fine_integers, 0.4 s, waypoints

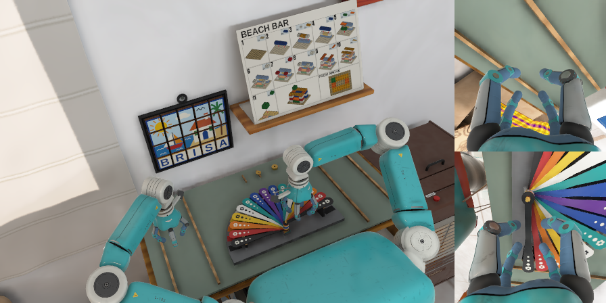R 357 -68 91, -5 -2 -100, 79 -62 -3, 47, tips 0 -29 123, 32 0 124, 0 32 123, -29 0 123. L 449 335 85, 0 0 -100, -3 -100 0, 45, tips 0 29 123, 30 0 123, 0 -29 123, -29 0 123. Base. Camera -361 352 1061, 73 -21 -64, -36 -93 -11
35688,-6824,9089,-28161,-13702,832,4738,0,-2917,12288,3173,0,12356,0,3161,12342,-2916,0,12338,44910,33546,8484,-31404,466,6,4493,0,2890,12317,2972,0,12337,0,-2943,12313,-2899,0,12300,0,0,0

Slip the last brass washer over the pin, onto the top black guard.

41210,-6533,11767,-28279,-13678,-10,4552,0,-2966,12299,2977,0,12398,0,2961,12342,-2956,0,12309,44898,33560,8494,-31407,466,1,4505,0,2898,12316,2960,0,12343,0,-2864,12321,-2887,0,12305,0,0,1
